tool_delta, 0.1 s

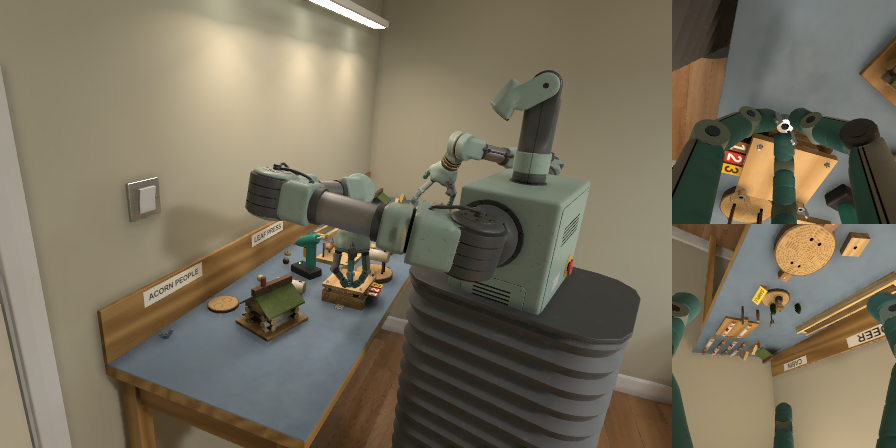R 346 348 1445, -20 79 58, -89 -40 22, 140, tips 0 -78 147, 67 39 147, -68 39 147. L 60 483 994, 0 100 -1, -89 -1 -46, 11, tips 0 14 147, 12 -7 146, -12 -7 146. Base. Camera 597, 2 31 95, 100 -5 0

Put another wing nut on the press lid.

R500500500500500500501t500500500i499500500m500500501 L466451502500500511489t500496498i499503499m501503499 B500500500
